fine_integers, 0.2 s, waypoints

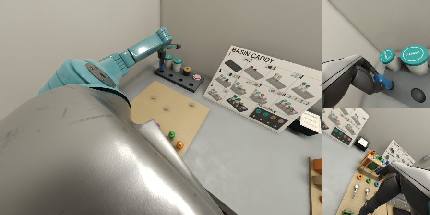R 461 -371 201, 1 0 -100, 100 0 1, 96, tips 15 -12 123, 21 106 124, 4 106 125. L 493 624 103, 1 0 -100, -35 -94 -1, 14, tips 15 -27 125, 15 -67 126, 6 -45 63. Base. Camera 106 59 538, 32 47 -82, 83 -56 0
46109,-37064,20146,22134,22164,65,9600,1503,-1201,12308,2121,10562,12426,404,10632,12533,49316,62352,10305,-30870,5567,-160,1366,1526,-2722,12471,1506,-6705,12559,639,-4472,6254,0,0,0

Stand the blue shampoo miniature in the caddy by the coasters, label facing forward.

46113,-37074,20166,22134,22162,62,9600,1500,-1198,12309,2123,10560,12426,403,10630,12534,49349,62351,10037,-30875,5593,-123,0,1629,-3691,12264,1629,-5758,12348,639,-4474,6245,-1,0,0
